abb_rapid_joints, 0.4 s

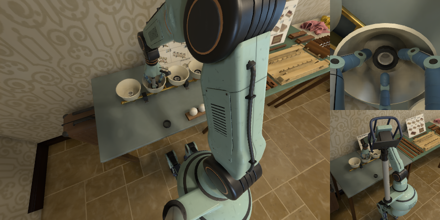R joints -9 20 96 -2 54 -92, 481 74 116, -1 0 -100, -19 98 0, 51, tips 0 -34 147, 29 17 146, -29 16 146. Torso joints 196. Base. Head -22 62. Camera 37 186 625, 44 -18 -88, -38 -93 0
MoveAbsJ [-8.6,20.5,95.6,-1.8,53.9,-91.6], vmax, fine, tool0;
g_MoveTo 51.0;
Set_thumb [0.0,-33.8,146.8];
Set_index [29.1,16.6,146.2];
Set_middle [-28.8,16.4,146.5];
Set_torso [195.8];
Set_base [0.0,0.0,0.0];
Set_head [-22.0,61.9];

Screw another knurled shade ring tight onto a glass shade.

MoveAbsJ [-8.5,20.9,96.3,-1.5,52.6,-132.0], vmax, fine, tool0;
g_MoveTo 50.8;
Set_thumb [0.0,-33.3,146.3];
Set_index [28.6,17.0,145.6];
Set_middle [-29.5,16.2,146.4];
Set_base [0.1,-0.1,0.0];
